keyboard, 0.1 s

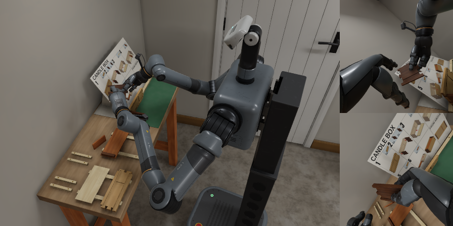R -266 927 1127, -68 37 -63, -33 61 72, 5, tips 16 35 123, 24 57 125, 6 58 124, -13 42 57. L -275 906 1022, -36 68 64, 22 73 -65, 96, tips 16 9 123, 29 -102 125, 6 -104 125, -13 -40 67. Base. Camera 1162, -2 70 72, 100 3 0

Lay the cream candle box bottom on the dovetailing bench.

R> d7 f5 w7 i1 e1 x5 L> a7 f7 s17 k2 q3 l2
